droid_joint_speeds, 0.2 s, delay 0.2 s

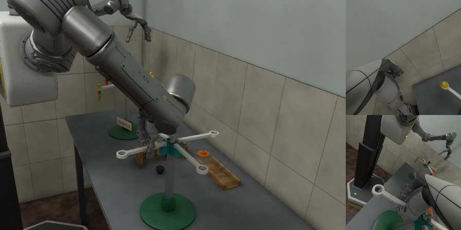R joints 58 130 -108 114 -27 61 54, 240 -507 268, -2 6 -100, 15 99 6, 12, tips 16 35 134, 25 63 136, 6 63 135, -12 47 60. L joints 68 62 -44 118 62 -93 64, 659 230 432, 0 0 -100, -100 0 0, 104, tips 9 10 133, 25 -112 135, 7 -113 135, -11 -113 131. Torso joints 767. Base. Camera -200 -1175 705, 57 72 -39, 80 -60 5

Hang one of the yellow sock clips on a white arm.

[0.00, 0.03, 0.05, 0.00, 0.00, 0.05, 0.03, 0.78, 0.000, 0.000, 0.000, 0.000, 0.000, 0.000, 0.000, 0.010, 0.000, 0.003, -0.003, 0.018, 0.00, 0.00, 0.00, 0.00, 0.00, 0.00, 0.00, 0.00, 0.000, 0.000, 0.000, 0.000, 0.000, 0.000, 0.000, 0.000, 0.000, 0.000, 0.000, 0.000, 0.000, 0.000, 0.000, 0.00]
